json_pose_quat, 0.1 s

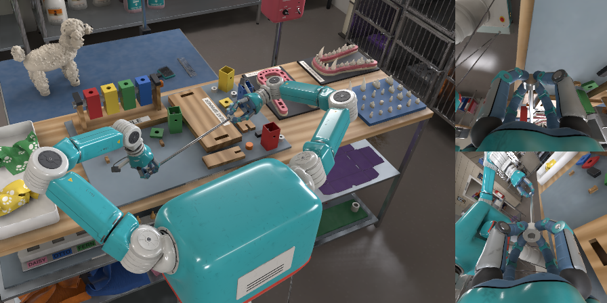R 449 -280 199, -7 98 -20, 2 -19 -98, 20, tips 0 -16 123, 17 0 122, 0 18 123, -16 0 122. L 421 77 126, 2 -30 -95, 66 72 -21, 16, tips 0 14 121, 14 0 122, 0 -15 122, -14 0 122. Base. Camera -590 514 1256, 58 -44 -69, -56 -83 6
{"right": {"position": [0.449, -0.280, 0.199], "rotation": [0.634, -0.772, -0.030, 0.023], "gripper": 0.020, "thumb": [0.000, -0.016, 0.123], "index": [0.017, 0.000, 0.122], "middle": [0.000, 0.018, 0.123], "ring": [-0.016, 0.000, 0.122]}, "left": {"position": [0.421, 0.077, 0.126], "rotation": [0.065, 0.346, 0.926, -0.139], "gripper": 0.016, "thumb": [0.000, 0.014, 0.121], "index": [0.014, 0.000, 0.122], "middle": [0.000, -0.015, 0.122], "ring": [-0.014, 0.000, 0.122]}, "base": [0.000, 0.000, 0.000]}

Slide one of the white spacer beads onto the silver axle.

{"right": {"position": [0.447, -0.275, 0.196], "gripper": 0.005, "thumb": [0.001, 0.001, 0.114], "index": [-0.007, 0.000, 0.107], "middle": [0.004, -0.006, 0.109], "ring": [0.004, 0.000, 0.110]}, "left": {"rotation": [0.067, 0.346, 0.925, -0.143], "gripper": 0.001, "thumb": [-0.001, -0.011, 0.104], "index": [-0.022, -0.007, 0.093], "middle": [-0.001, 0.024, 0.084], "ring": [0.026, -0.004, 0.072]}}
